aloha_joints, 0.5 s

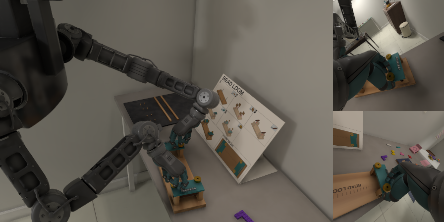R joints 27 21 -46 108 -1 -97 68, 523 -107 98, 1 0 -100, 92 -40 1, 37, tips 14 21 124, 24 72 126, 6 73 125, -10 41 64. L joints 57 19 -59 61 90 -103 -106, 526 109 97, -1 1 -100, 80 60 0, 36, tips 16 -21 124, 24 -72 125, 6 -72 125, -10 -40 64. Torso joints 411. Base. Camera 586 -791 866, -11 82 -56, 99 14 0
[1.002, 0.337, -1.029, 1.072, 1.566, -1.790, -1.842, 0.37, 0.016, -0.021, 0.124, 0.024, -0.072, 0.125, 0.006, -0.072, 0.125, -0.010, -0.040, 0.064, 0.473, 0.360, -0.811, 1.881, -0.017, -1.698, 1.183, 0.38, 0.014, 0.021, 0.124, 0.024, 0.072, 0.126, 0.006, 0.073, 0.125, -0.010, 0.041, 0.064, 0.411, 0.000, 0.000, 0.000]

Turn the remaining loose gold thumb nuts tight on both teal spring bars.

[0.906, 0.436, -0.944, 1.239, 1.557, -1.616, -1.522, 0.37, 0.016, -0.021, 0.124, 0.024, -0.073, 0.125, 0.006, -0.072, 0.125, -0.010, -0.040, 0.065, 0.473, 0.477, -0.802, 1.933, 0.176, -1.486, 0.918, 0.37, 0.014, 0.021, 0.124, 0.024, 0.073, 0.126, 0.006, 0.073, 0.125, -0.010, 0.040, 0.066, 0.411, 0.000, 0.000, 0.000]
